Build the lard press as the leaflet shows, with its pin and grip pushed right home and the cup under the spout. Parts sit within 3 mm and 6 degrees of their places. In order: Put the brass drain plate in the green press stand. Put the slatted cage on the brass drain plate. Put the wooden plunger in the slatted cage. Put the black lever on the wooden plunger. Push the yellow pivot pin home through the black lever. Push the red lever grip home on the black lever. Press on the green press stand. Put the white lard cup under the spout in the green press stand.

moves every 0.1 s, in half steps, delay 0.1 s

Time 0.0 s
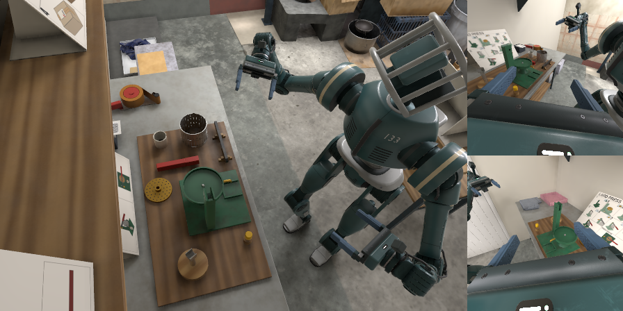C557 R526705452483528406403479511110e567755520 L590713341436517575577513563110e670761322

hold
R500494500 L500494500
R500480500e498480501 L500480500e499482498
R500464500e500466500 L500464500e500464500
R500458500e502458499 L500458500e501456502
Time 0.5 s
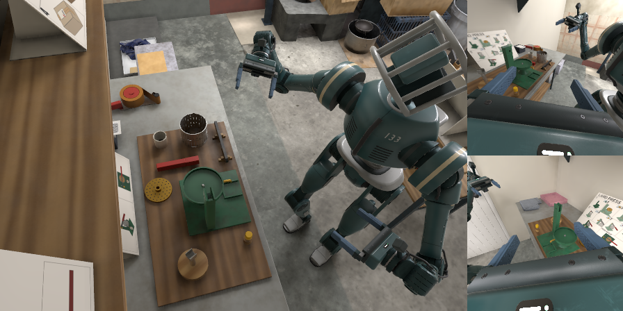C557 R526702452483528406403479511110e567754521 L590710341436517575577513563110e669759322

R500466500e503464498 L500466500e502462503
R500480500e503478498 L500480500e502478503
hold
hold
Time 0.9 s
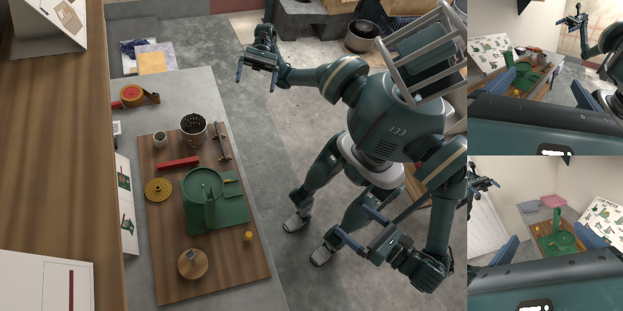C557 R526696452483528406403479511110e567746520 L590704341436517575577513563110e670751322

hold
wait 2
B501497498
B504492496
B507487493
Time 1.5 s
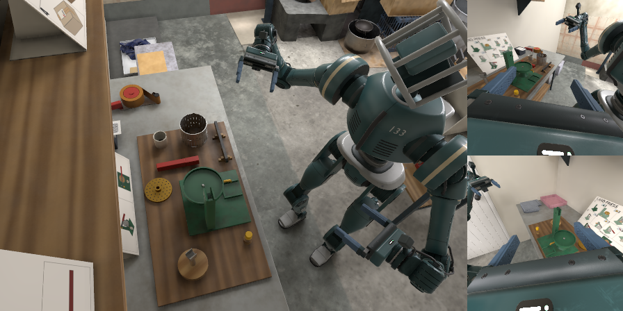C557 R526695452483528406403479512110e567746521 L590704341436517575577513563110e669752323

B509482491
B511477488
B512473486
B514470484
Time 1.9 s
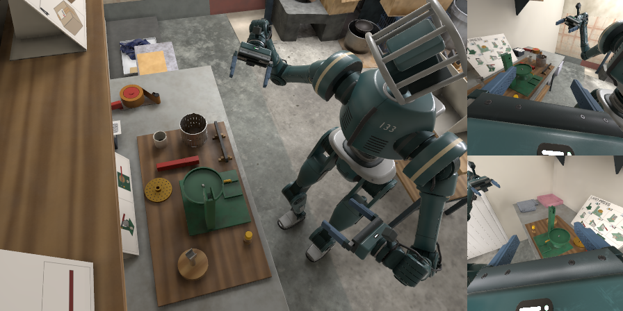C557 R519695459480528406403479514110e562746527 L580704347438517577579513561110e659752326

B515467482
B517464481
B517463480
B518463480
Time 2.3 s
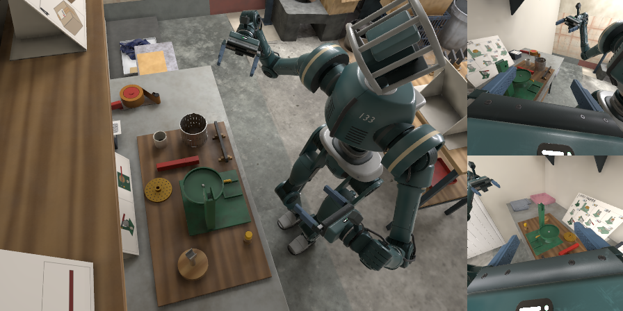C557 R508695474475528407404479519110e554746539 L562704358442517580582513556110e640752333

B518462480
B517463480
B516464481
B516467482
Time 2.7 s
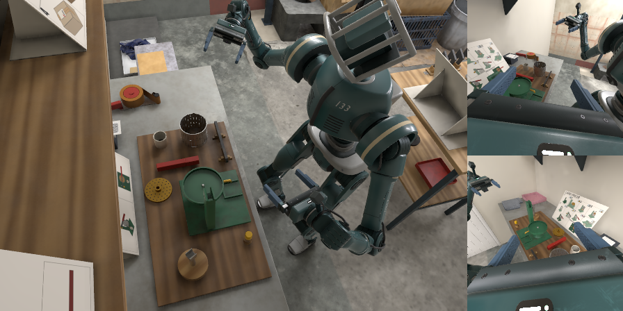C557 R495696491470528409405479525110e545746553 L542704372447517583585513551110e619752343

B515469483
B513472485
B511476488
B509481490
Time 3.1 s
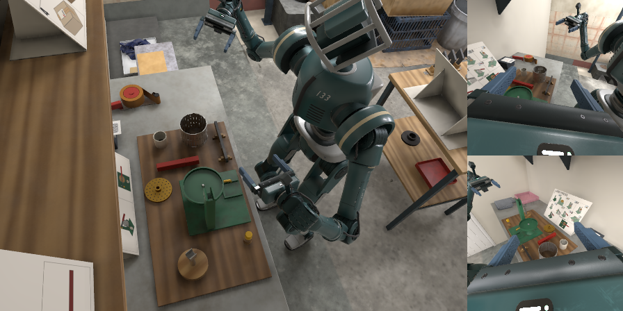C557 R485696506465528411407479530110e539746565 L526704385451517586587513547110e601752352

B507486492
B504491495
hold
hold
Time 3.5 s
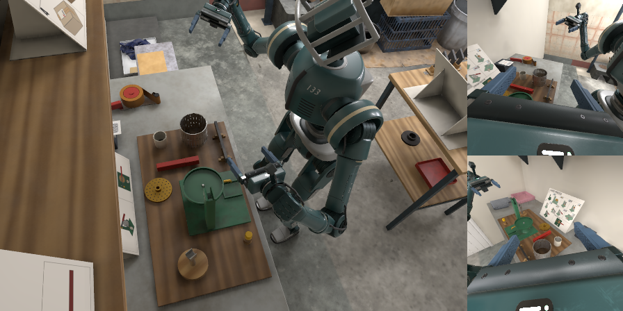C557 R480696513463528411407479532110e535746571 L519704392453517587588513545110e593752356

hold
hold
hold
hold
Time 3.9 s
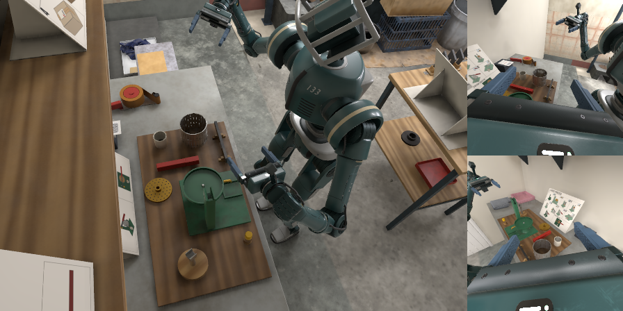C557 R481696513463528411408479532110e536746571 L519704392453517587588513545110e593752356

hold
R486516490507508496460 L483498504495492496460
R469534479513516491460 L462498508488482493460
R455554468520524487460 L435498514481470486460
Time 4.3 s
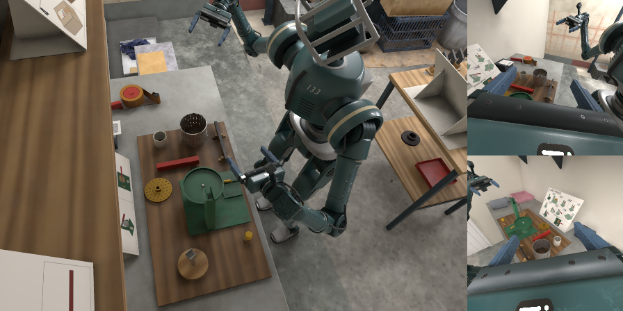C557 R480697513462530413408480533110e536746572 L518704392452519586588513547104e593751356

R445570460522530483460 L414500519478460481460
R445582457524534479460 L403504521477456477466e439448481
R451588458525536476460 L398510520478454474500e422446492
R461594459523538473465 L398518520478452471500e413444503
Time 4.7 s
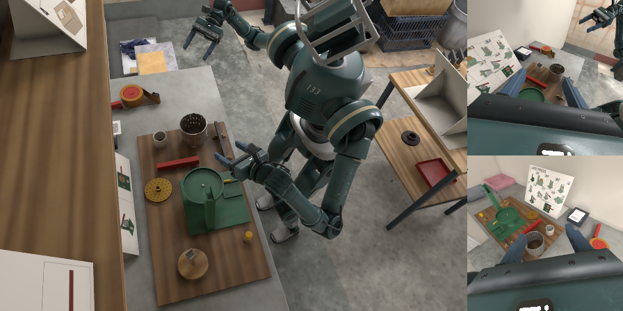C557 R469711505450548428414484548073e536740577 L502704396436538567575510566068e584742351

R471594460522538471500e461428521 L404528518483452471500e413452517
R482584466517534474500e458422516 L419534516487458473500
R492576474513532477500e457432507 L433538511489464476500
R498576479511530476500e453484481 L442544510492466477500
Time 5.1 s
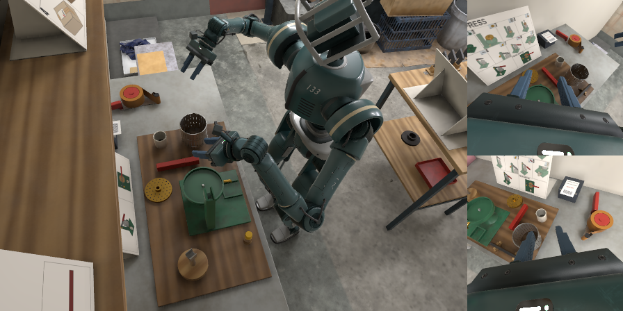C557 R463732496446570453428491569038e526722582 L480711400429561536549507587052e564731355

R503586476509530474500e454546453 L440560511494464473500
R511596469509528474500 L437576511496462472500
R517594467509524477500 L441590508497464473500
R517582472505520482500 L451596506497468478500
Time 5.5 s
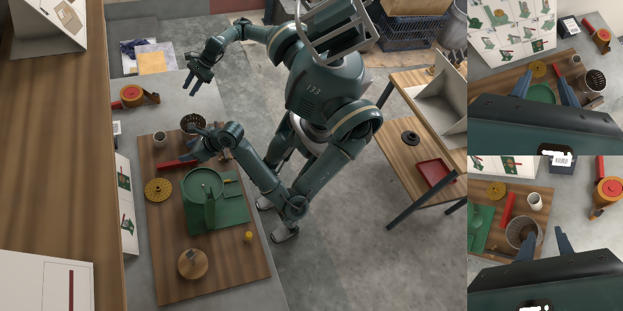C557 R464748491450581468442496581038e519730574 L468722402434573517529504596052e555729362

R514560478502512489500 L457600504499474481500
R508538487501506494500 L460602505501478483500
R504518495501502497500 L462604504501482487500
L462604504501486490500
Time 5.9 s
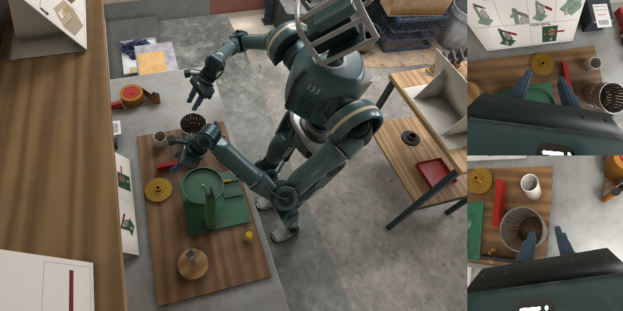C557 R467762486455586475450499587038e518739566 L457745403445583503508501600052e549732372

R502498499 L461604502502490492500
L461598502501494494500
L465588504501496497500e489518541
L472568504
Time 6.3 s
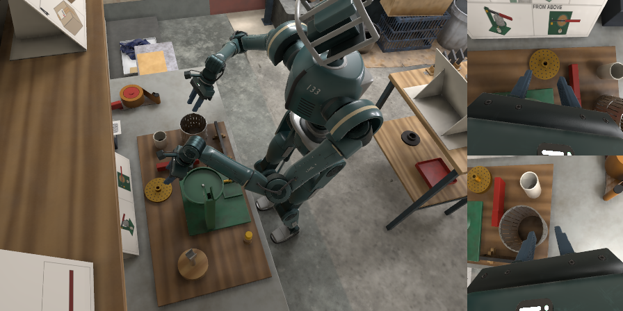C557 R467762486455586475450499587038e518739566 L449764403449586500501500600052e546734378

L481546503
L488526501
L494512502
hold
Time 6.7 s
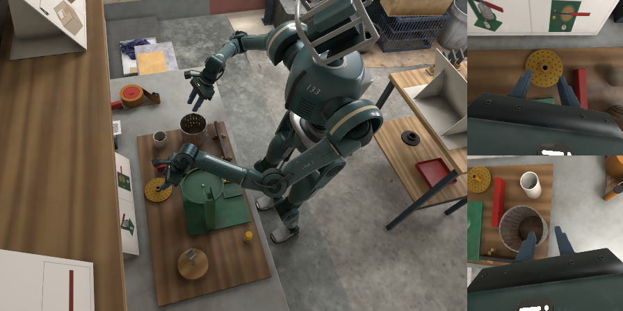C557 R467762486455586475450499587038e518739566 L445774404449586500500500600052e544736384

hold
L500502500
L492518498
L483536499502500499500
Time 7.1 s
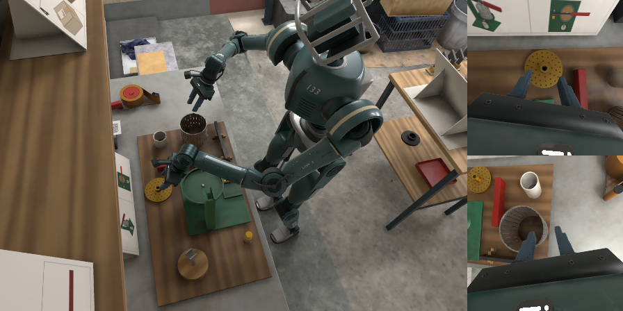C557 R467762486455586475450499587038e518739566 L444775404449586500500500600052e544736385

L478542500
L477540501500500500485
L478536500
L481532501
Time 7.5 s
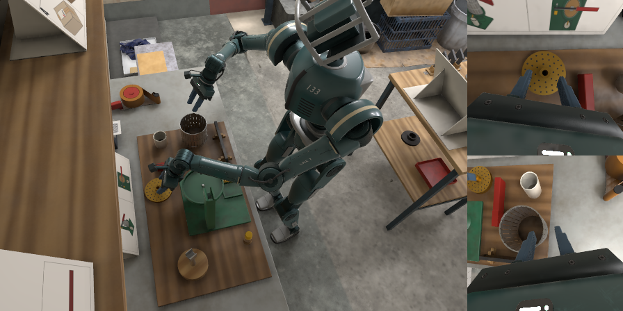C557 R467762486455586475450499587038e518739566 L440783404450587501500499600052e542735389

L486526500
L491518501
L496508501
hold
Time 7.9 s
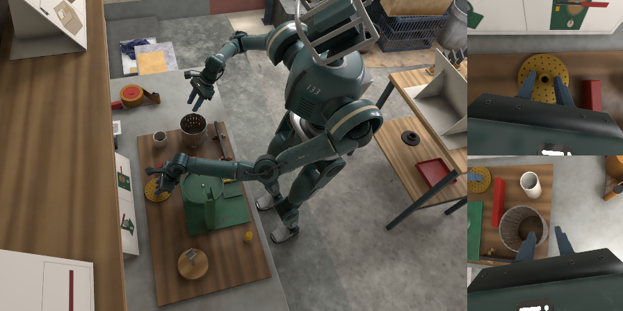C557 R467762486455586475450499587038e518739566 L437788404450587501500500600037e539732395

hold
L499500498500500500463
hold
L500500500
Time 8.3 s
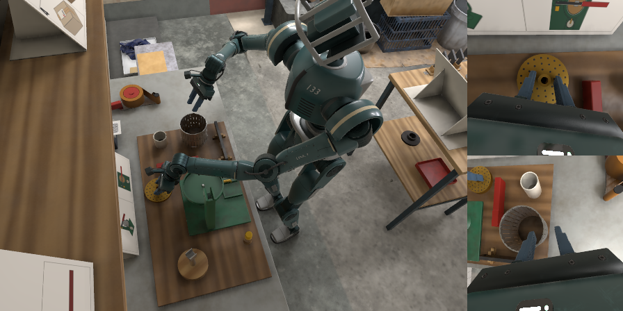C557 R467762486455586475450499587038e518739566 L436789404450586501500500600028e538732395

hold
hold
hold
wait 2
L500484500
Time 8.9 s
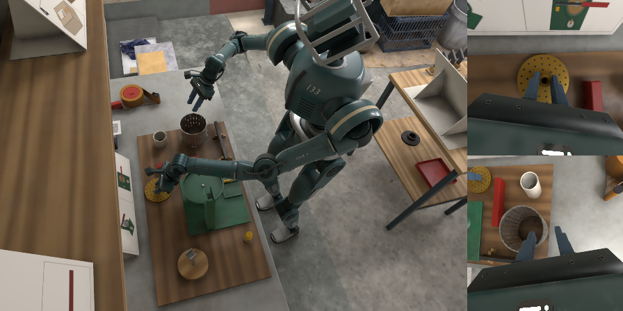C557 R467762486455586475450499587038e518739566 L436789404450586501501500600023e538732395

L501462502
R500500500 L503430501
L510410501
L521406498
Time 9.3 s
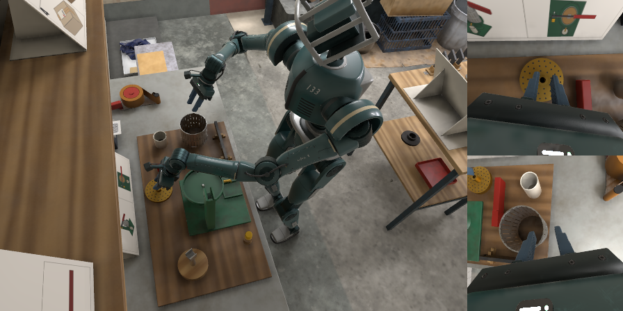C557 R467762486455586475450499587038e518739566 L438776404449586500500500600016e539731390

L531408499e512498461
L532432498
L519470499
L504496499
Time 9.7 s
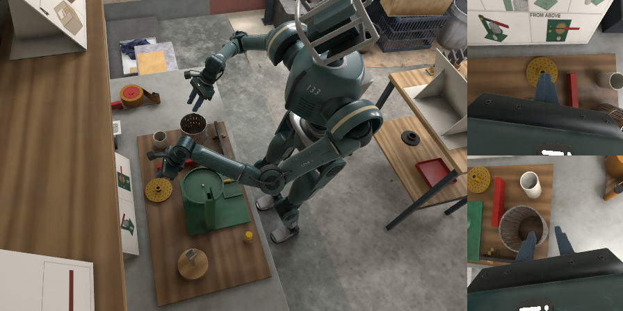C557 R467762486455586475450499587038e518739566 L443762404449586500500500600000e542731383

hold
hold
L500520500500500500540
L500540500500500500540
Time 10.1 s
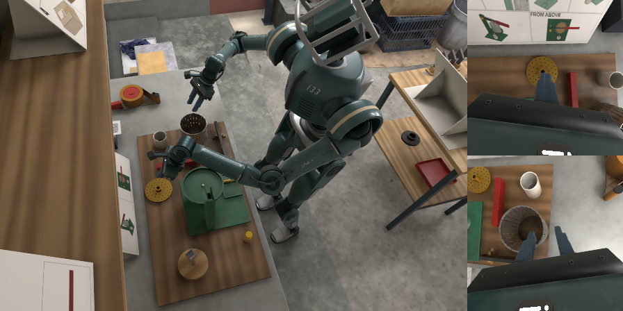C557 R467762486455586475450499587038e518739566 L443762404450586501500500600000e542731383

L502552499500500500540
L502550499500500500540
L502550499500500500536
L498548501
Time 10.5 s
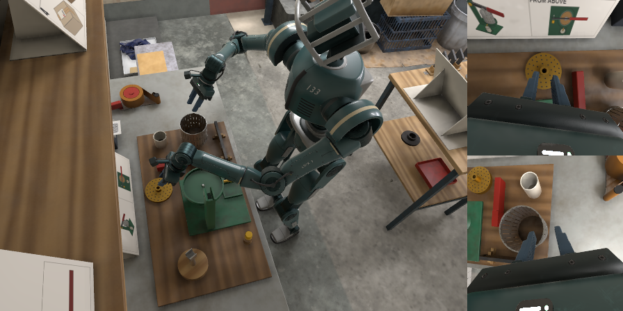C557 R467762486455586475450499587038e518739566 L443773404450586500500500600030e543734384

L488554501
L474554501501500502493
L472546502
L478534500
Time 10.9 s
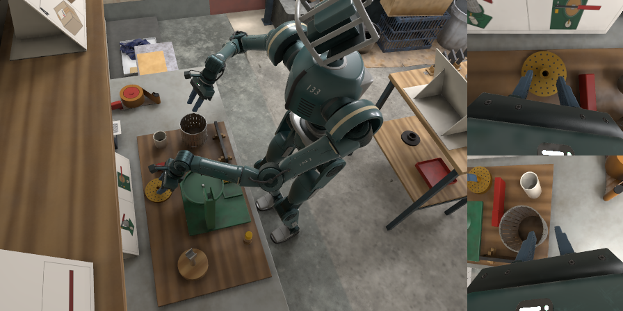C557 R467762486455586475450499587038e518739566 L440784404450586501500499600044e542736388

L486524500
L490518499
hold
hold
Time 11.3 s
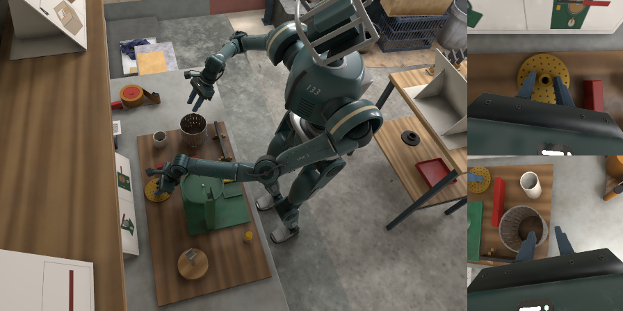C557 R467762486455586475450499587038e518739566 L437789404449586501500499600037e539733395

hold
L502500499500500500464
hold
hold
